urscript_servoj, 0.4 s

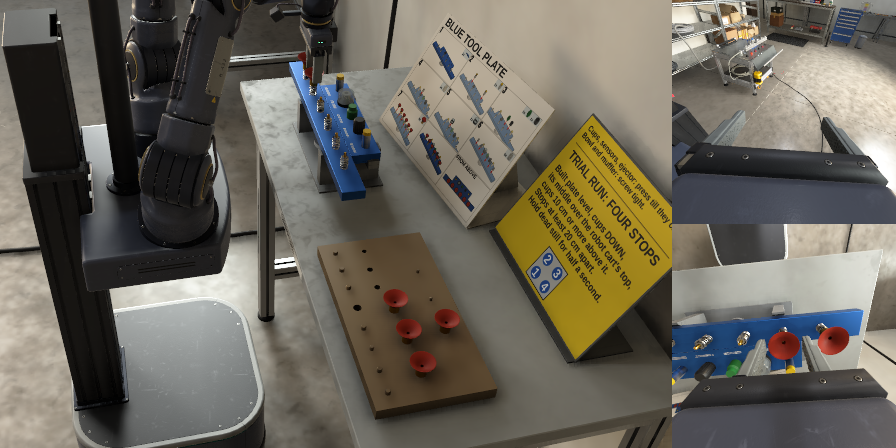R joints -64 51 -27 73 8 73 40, 405 152 137, 0 4 -100, 1 100 4, 52. L joints 113 -11 11 101 -58 89 -69, -169 476 296, -86 -32 -41, -35 94 0, 110. Torso joints 485. Base. Camera -10 -1421 1102, 23 72 -66, 97 -25 6
servoj([-1.1123, 0.8819, -0.4727, 1.2685, 0.1431, 1.2687, 0.7068]) # right
rq_move(135) # right
servoj([1.9714, -0.1952, 0.1951, 1.7653, -1.0168, 1.5451, -1.2030]) # left
rq_move(0) # left
set_torso([0.485])
set_base([0.000, 0.000, 0.0000])

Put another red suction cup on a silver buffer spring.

servoj([-1.0901, 0.7469, -0.4991, 1.3994, 0.0969, 1.2571, 0.6437]) # right
rq_move(126) # right
set_base([0.000, 0.000, 0.0001])
